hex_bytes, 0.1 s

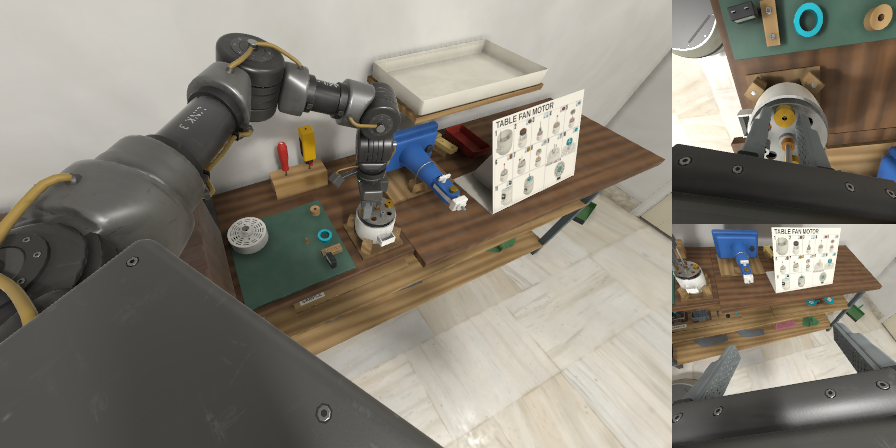R 535 270 56, 4 56 83, 91 -35 20, 110. L 80 566 498, 0 100 0, -7 0 100, 29. Base. Head 33 52. Camera 711, 0 79 62, 100 0 0

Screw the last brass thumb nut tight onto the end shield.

800800800800800800000800800800800800800FF4800800800800800
